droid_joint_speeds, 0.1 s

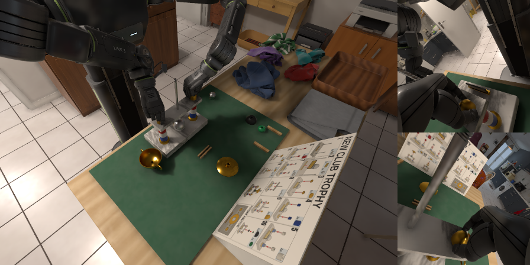R joints 111 19 -129 133 56 -81 142, 403 -83 174, 0 0 -100, 93 -37 0, 12, tips 13 23 104, 13 57 105, 5 38 52, -9 36 47, -18 35 43. L joints 93 43 -109 108 124 -56 -72, 400 86 174, 0 0 -100, 51 86 0, 11, tips 19 -23 104, 13 -55 105, 6 -38 53, -9 -36 47, -18 -35 43. Torso joints 775. Base. Camera 777 -321 657, -39 47 -79, 74 67 3

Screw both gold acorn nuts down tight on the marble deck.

[0.30, 0.13, -0.40, 0.19, -0.54, 0.70, -0.63, 0.84, 0.000, 0.000, 0.000, 0.000, 0.000, 0.000, 0.000, 0.000, 0.000, 0.000, 0.000, 0.000, 0.000, 0.000, 0.000, 0.25, 0.27, -0.30, 0.50, -0.51, 0.86, 1.32, 0.85, 0.000, 0.000, 0.000, 0.000, 0.000, 0.000, 0.000, 0.000, 0.000, 0.000, 0.000, 0.000, 0.000, 0.000, 0.000, -0.002, 0.000, 0.000, 0.00]
